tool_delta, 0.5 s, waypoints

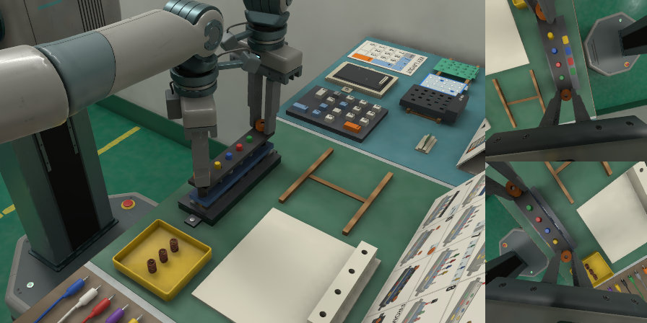R -69 527 616, 0 100 0, 16 0 -99, 25. L 40 527 764, 0 100 0, -74 0 67, 25. Base. Camera 622, 0 63 77, 100 0 0

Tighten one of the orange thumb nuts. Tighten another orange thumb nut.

R500500500500500646475 L500500500500500573475 B500500500
